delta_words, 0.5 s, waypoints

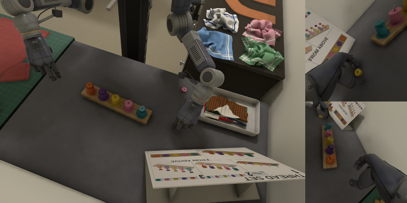R -323 592 448, 2 100 -3, 43 -4 -90, 39, tips 15 19 125, 24 74 126, 6 73 126, -10 40 66, -22 39 59. L 182 724 312, -2 100 -3, 57 3 82, 39, tips 15 -20 124, 24 -74 125, 6 -74 125, -10 -40 66, -21 -39 59. Base. Camera 740, 8 87 49, 100 -9 0

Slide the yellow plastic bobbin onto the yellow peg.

R right 0t500500500i500500500m500500500r500500500l500500500 L right 0 tipaway 0 close 16t500492500i500509500m500508500r500500500l500500500 B500500500
